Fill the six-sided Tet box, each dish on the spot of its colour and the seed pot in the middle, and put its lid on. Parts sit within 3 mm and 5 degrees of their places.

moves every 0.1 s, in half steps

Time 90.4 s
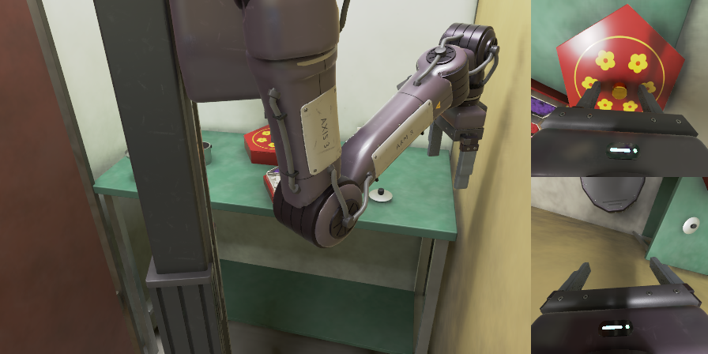C530 R575600423500600500496500600110e511579368 L502648569500600500530500595068e492506545

hold
L499496499500500500460
L499496499500500500460
L499498499500500500460
L499498499500500500460
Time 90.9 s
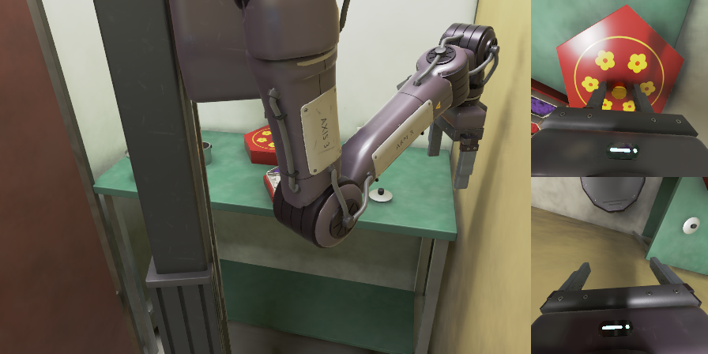C530 R575600423500600500496500600110e511579368 L502648569500600500530500595039e492506545

L499498499500500500460
L499498499500500500467
hold
hold
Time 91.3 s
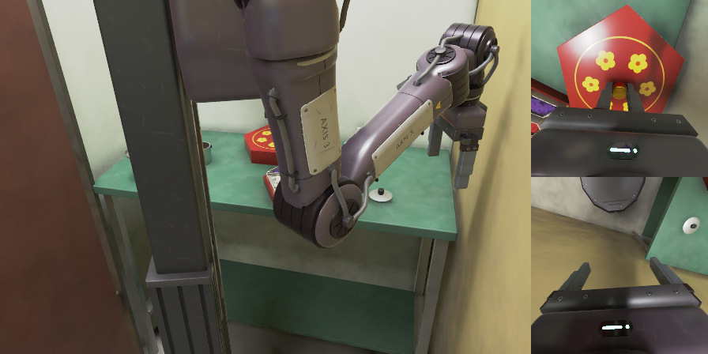C530 R575600423500600500496500600110e511579368 L502648569500600500530500595025e492506545

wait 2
L500490497
L500478497
L500456492
L502434482
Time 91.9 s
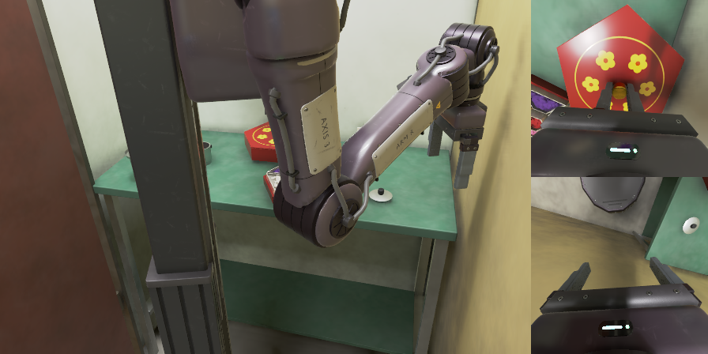C530 R575600423500600500496500600110e511579368 L503643569500600500530500595025e489502545

L506428460e455444488
L512438435
L518454412
L522472400
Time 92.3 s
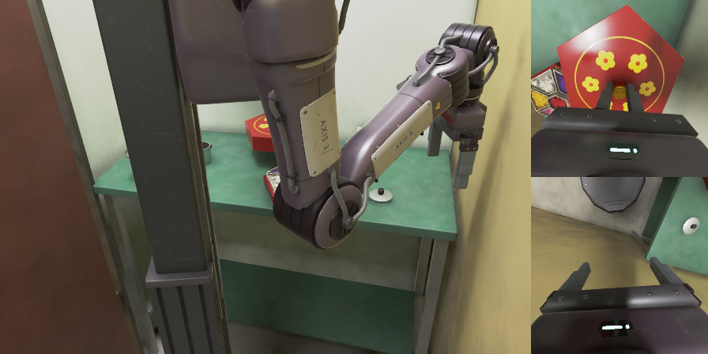C530 R575600423500600500496500600110e511579368 L505630556500600500530500595025e481490542

L523486393
L525492391
L525496388
L523500387
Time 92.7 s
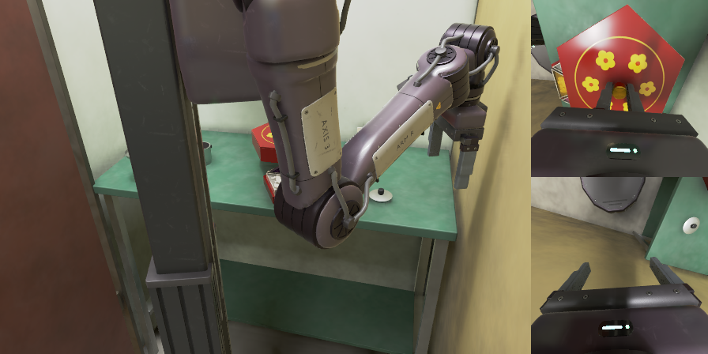C530 R575600423500600500496500600110e511579368 L511628532500600500530500595025e481490542

L521506395
L520512407499500499500
L516514428
L509514455
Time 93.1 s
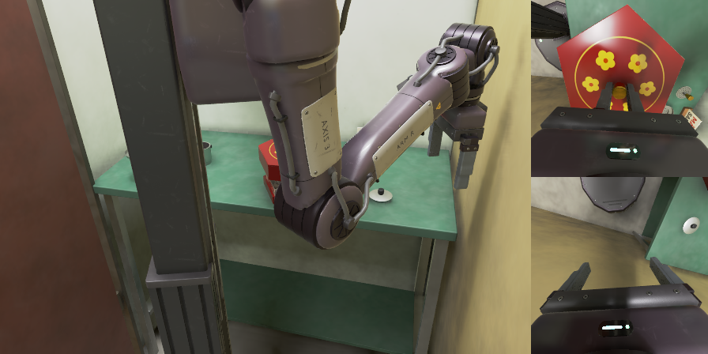C530 R575600423500600500496500600110e511579368 L516631513500600500530500595025e487498544

L503508477
L500502492
hold
hold
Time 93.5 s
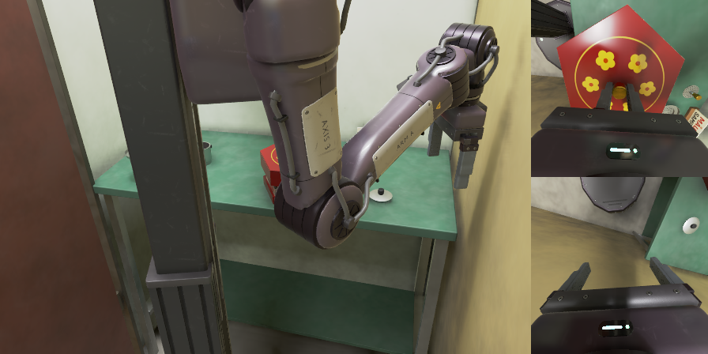C530 R575600423500600500496500600110e511579368 L517633510500600500530500595025e489501544

hold
L497510497
L497522497
L496528499
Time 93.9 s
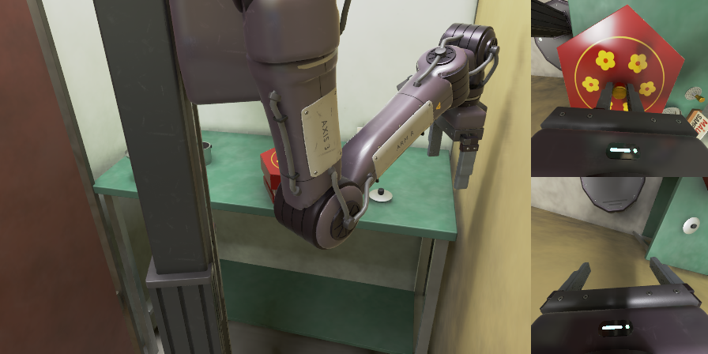C530 R575600423500600500496500600110e511579368 L517636510500600500530500595025e490503545

L497528500
L499524499
L499518499
L497512497
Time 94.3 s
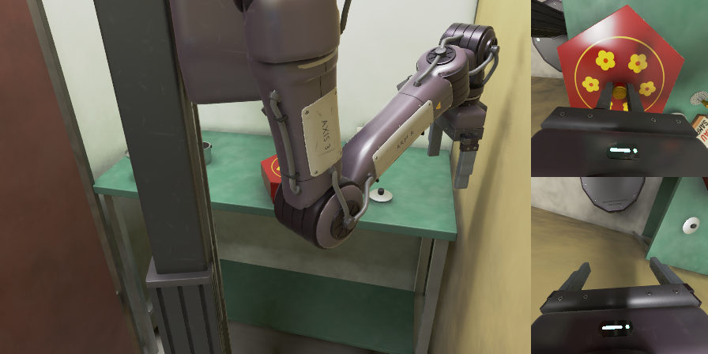C530 R575600423500600500496500600110e511579368 L516642510500600500530500595025e493507545

L499510499
L499510496
L497508497
hold
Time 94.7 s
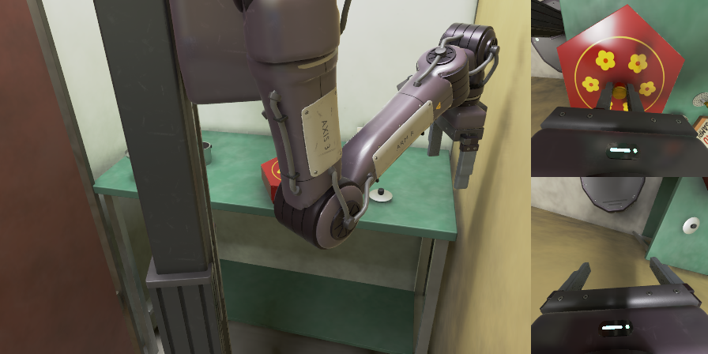C530 R575600423500600500496500600110e511579368 L517644510500600500530500595025e494509545

hold
L497502500500500500540
L497502500500500500540
L497502500500500500540
L497502500500500500540
L497502500500500500540
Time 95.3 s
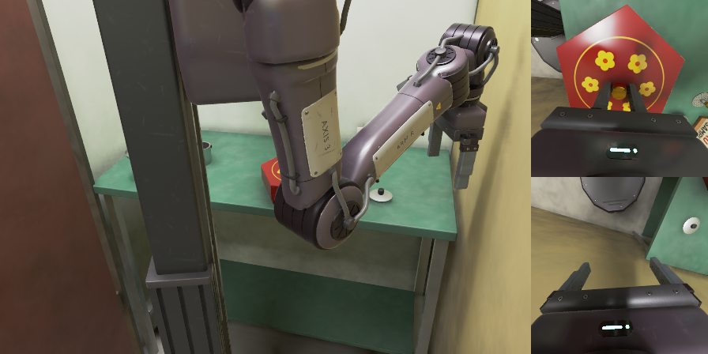C530 R575600423500600500496500600110e511579368 L516644510500600500530500595038e495509545

L497500497500500500529
hold
L499498496
L499492496
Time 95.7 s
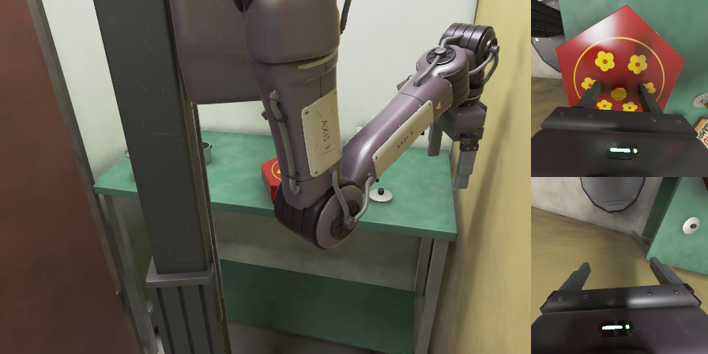C530 R575600423500600500496500600110e511579368 L516644510500600500530500595067e495510545

L499480499
L497460500
L499438499
L499424499
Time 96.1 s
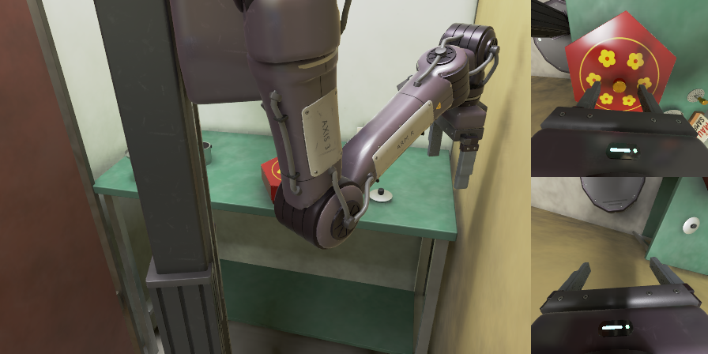C530 R575600423500600500496500600110e511579368 L516636510500600500530500595067e491503545

L499420499e451442490
L499432499e453458487
L497452497
L499472499
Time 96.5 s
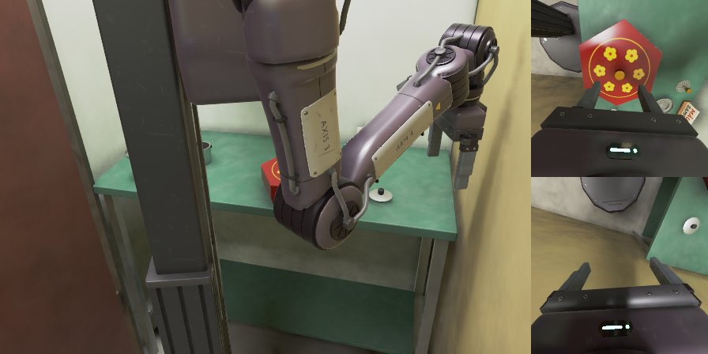C530 R575600423500600500496500600110e511579368 L516622510500600500530500595067e481493542

hold
hold
hold
hold
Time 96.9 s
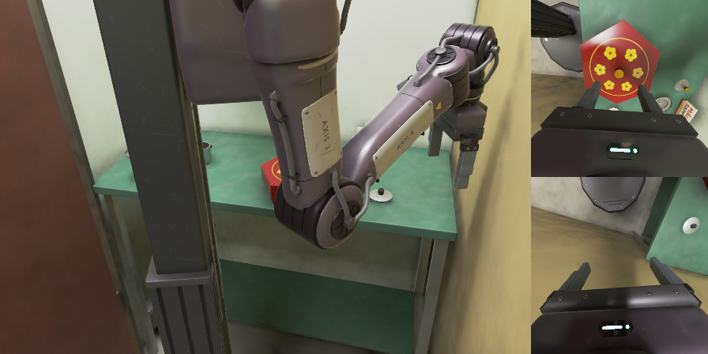C530 R575600423500600500496500600110e511579368 L516620510500600500530500595067e480492542

hold
hold
hold
hold
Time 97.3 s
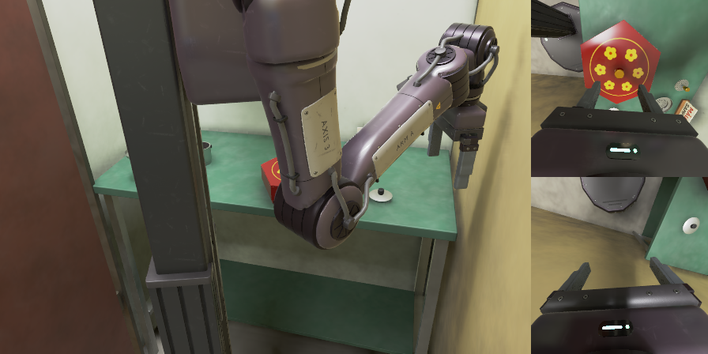C530 R575600423500600500496500600110e511579368 L516620510500600500530500595067e480492542

hold
hold
hold
hold
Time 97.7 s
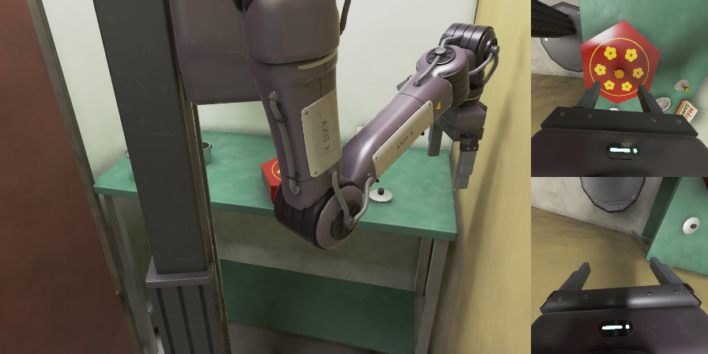C530 R575600423500600500496500600110e511579368 L516620510500600500530500595067e480492542

done
